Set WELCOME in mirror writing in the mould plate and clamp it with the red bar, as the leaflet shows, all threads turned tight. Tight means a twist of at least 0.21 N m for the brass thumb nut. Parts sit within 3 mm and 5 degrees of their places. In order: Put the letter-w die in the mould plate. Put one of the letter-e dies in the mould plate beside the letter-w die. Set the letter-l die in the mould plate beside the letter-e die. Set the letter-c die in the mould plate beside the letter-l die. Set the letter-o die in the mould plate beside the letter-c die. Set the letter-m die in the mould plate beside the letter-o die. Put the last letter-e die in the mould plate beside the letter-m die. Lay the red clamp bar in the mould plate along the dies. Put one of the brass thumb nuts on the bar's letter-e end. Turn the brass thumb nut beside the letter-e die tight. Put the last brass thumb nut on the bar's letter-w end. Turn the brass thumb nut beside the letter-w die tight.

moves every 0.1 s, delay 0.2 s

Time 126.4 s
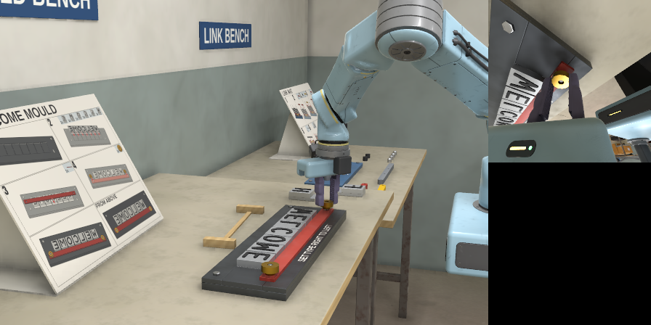C511 R549584577500600501587500549025e567493507

R500500500500499500513
hold
hold
hold
hold
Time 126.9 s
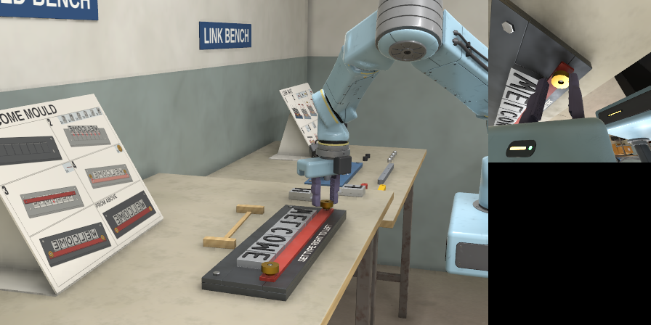C511 R549584577500600501587500549038e567493507

R500500501499491500500
R501501504499480500500
R500501506500466500500
R498501506500453500500
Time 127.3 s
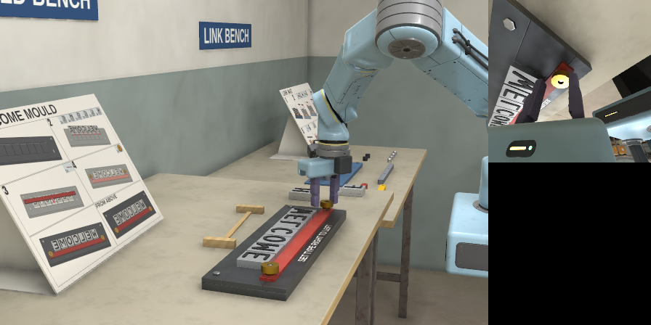C511 R549584577500600500580500560038e566491509

R494500504500446500500
R492500503501445500500
R492500501501444500500
R492500499500444500500
